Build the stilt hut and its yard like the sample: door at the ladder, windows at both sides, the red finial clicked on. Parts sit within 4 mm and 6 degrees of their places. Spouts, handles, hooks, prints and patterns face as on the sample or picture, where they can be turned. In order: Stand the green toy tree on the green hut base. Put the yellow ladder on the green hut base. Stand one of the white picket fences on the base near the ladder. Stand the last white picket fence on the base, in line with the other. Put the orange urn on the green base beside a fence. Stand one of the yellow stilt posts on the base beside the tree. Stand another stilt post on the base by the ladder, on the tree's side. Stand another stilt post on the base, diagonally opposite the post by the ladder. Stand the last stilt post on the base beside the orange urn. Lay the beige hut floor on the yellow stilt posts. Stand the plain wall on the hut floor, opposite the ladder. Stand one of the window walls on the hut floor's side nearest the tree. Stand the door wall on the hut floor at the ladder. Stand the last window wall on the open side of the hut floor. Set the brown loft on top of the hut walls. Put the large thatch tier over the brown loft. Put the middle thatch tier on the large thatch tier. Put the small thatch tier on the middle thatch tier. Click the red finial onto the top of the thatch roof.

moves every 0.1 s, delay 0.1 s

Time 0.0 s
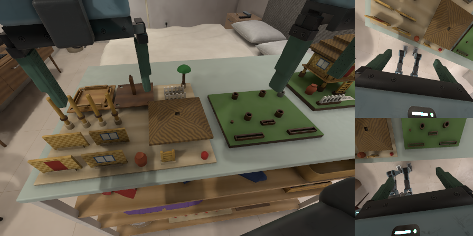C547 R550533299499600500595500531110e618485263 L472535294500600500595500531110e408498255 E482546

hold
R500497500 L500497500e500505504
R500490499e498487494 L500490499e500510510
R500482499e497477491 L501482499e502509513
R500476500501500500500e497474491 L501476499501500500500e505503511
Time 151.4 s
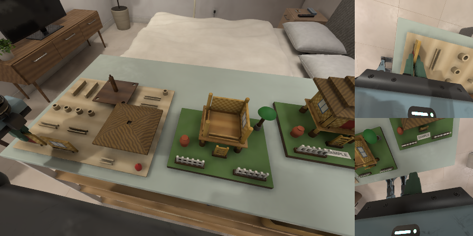C552 R599545284500600500598500480000e623487210 L380603312484599503520500598005e353541242 E512551

hold
L500492500
L500483499
L500477499
L501475500
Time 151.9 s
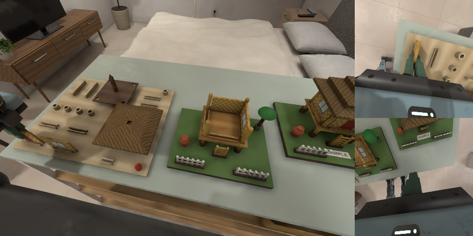C552 R599545284500600500598500480000e623487210 L380597311484599504520500598005e353541242 E511551

L504474500
L508475500
L519479499
L530484499
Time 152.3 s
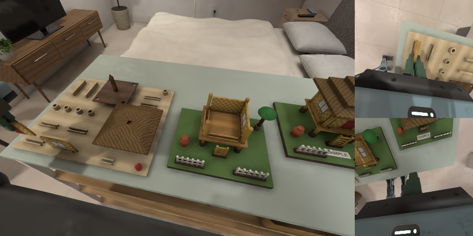C552 R599545284500600500598500480000e623487210 L384586311484599504520500598005e353540244 E512551

L542489498
L549492498500500499500
L552493498
L554493498
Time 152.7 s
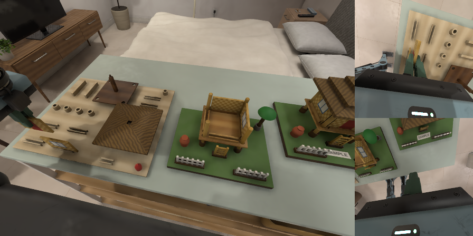C552 R599545284500600500598500480000e623487210 L401583310484599504520499598005e355538253 E511551

Re500500500 L554493497e520489542
L553493497e524487542
L553493498e528487541
L553493498
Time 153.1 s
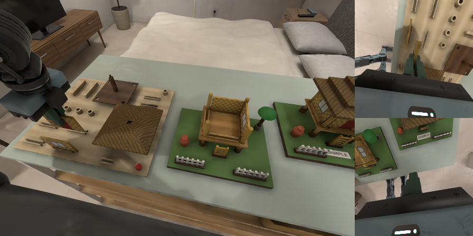C552 R599545284500600500598500480000e623487210 L425579309484599504520500598005e364534271 E511551

L553493498
L553493497
L553493497
L553493498e545489532
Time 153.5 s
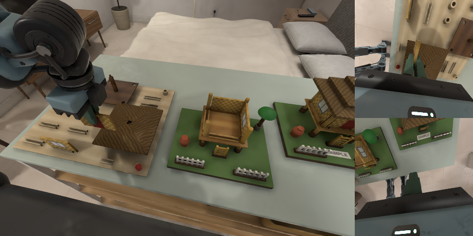C552 R599545284500600500598500480000e623487210 L451576308484599504520500598005e385528294 E511551

L553493498e547488528
L552493497e550489524
L553493497e550489520
L553493498e551490516
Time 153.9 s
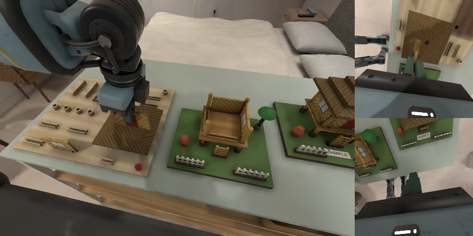C552 R599545284500600500598500480000e622487210 L475572307484599503520500598005e407523305 E511551

L553493498499501499500e550492512
L553493498
L552493497500500500500e551487503
L552493497e550482498
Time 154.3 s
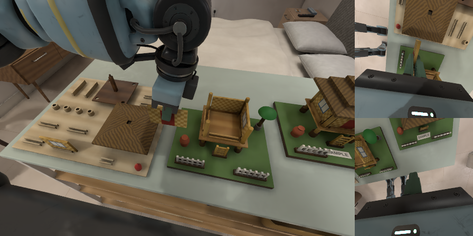C552 R599545284500600500598500480000e622486210 L498569306484599502520501598005e431518308 E511551

L553493498e550486495
L553494498
L552498498
L549505498
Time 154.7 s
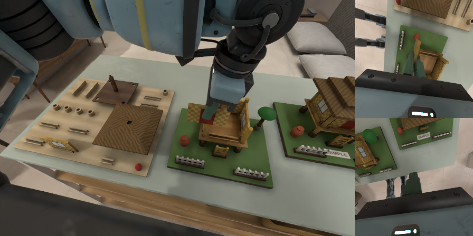C552 R599546284500600500598500480000e623487211 L522567305484599502520501598005e454516305 E512551

L534522498
L517537499
L505537501
L501529501
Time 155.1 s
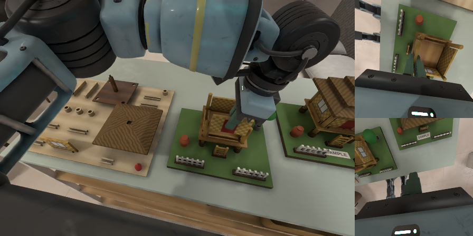C552 R599546284500600500598500480000e623487210 L531580305484599503520501598005e464523304 E511551

L500518500
L499509499
L499503500
hold
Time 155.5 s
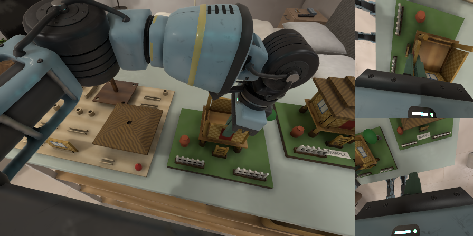C552 R599546284500600500598500480000e623487210 L531585305484599503520501598005e464526305 E511551

hold
L500500500
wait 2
L500500501
L501501503
L501501505500500499500
L501501505
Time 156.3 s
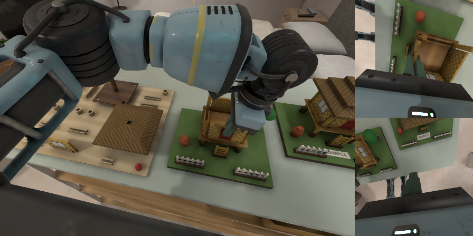C552 R599546284500600500598500480000e623487210 L531585306484599503520501598005e464526305 E511551

L501501504
L501503502
L500505501
L500505500
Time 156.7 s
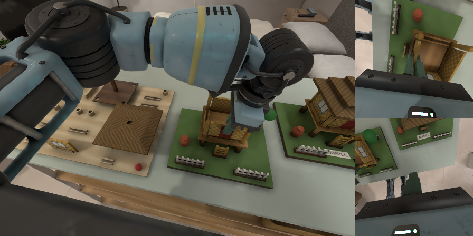C552 R599546284500600500598500480000e623487210 L532586307485599503520500598005e464527305 E512551

L500505500
L500505500
L500504500
L500504500
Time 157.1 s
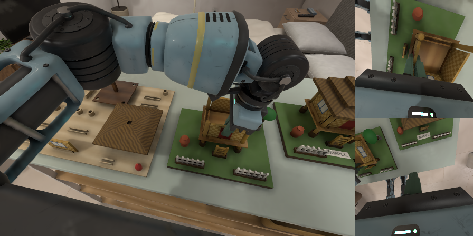C552 R599546284500600500598500480000e623487210 L532588307485599503520500598005e464528305 E512551

L500504500
L500500500
hold
hold
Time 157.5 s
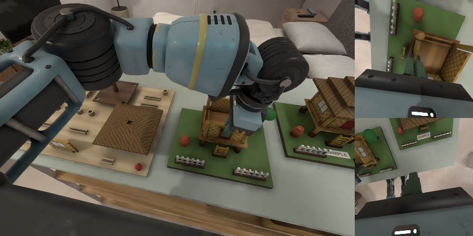C552 R599546284500600500598500480000e623487211 L532589307484599503520500598005e464528305 E512551

hold
hold
hold
hold
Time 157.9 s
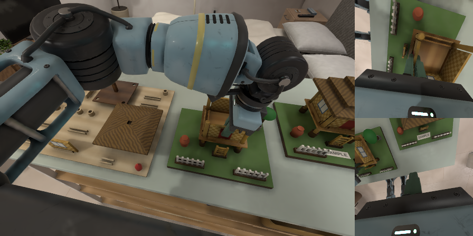C552 R599546284500600500598500480000e623487211 L532589307485599503520500598005e464528305 E511551

L500500500500500500517
hold
hold
hold
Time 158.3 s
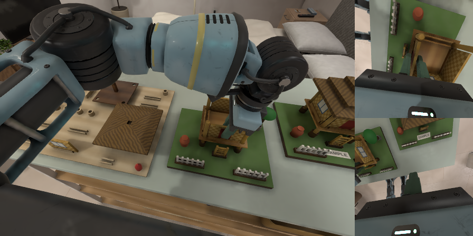C552 R599546284500600500598500480000e623487210 L532589307485599503520500598022e464528305 E512551

hold
hold
L500492500
L500483500
L500475500
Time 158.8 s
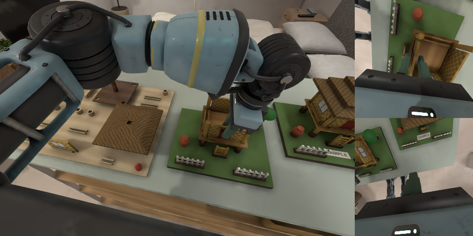C552 R599546284500600500598500480000e623487210 L532585307485599503520500598022e464526305 E511551

L497473500500500500504
L490474501
L480479500
L466488500
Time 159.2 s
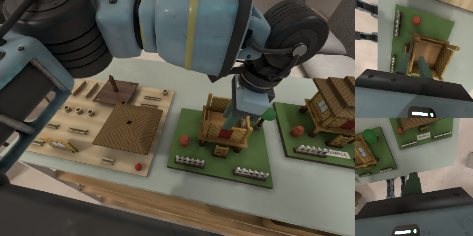C552 R599546284500600500598500480000e622487211 L529575307485599503520500598026e461521305 E511551

L454497500
L449503500
L448506500
L448509500
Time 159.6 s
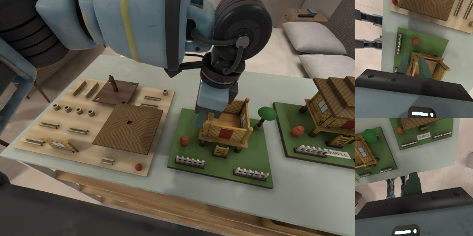C552 R599546284500600500598500480000e623487210 L509574307486599503520500598026e443520308 E512551

L448510500e449502498
L448510500
L449509499
L449510499
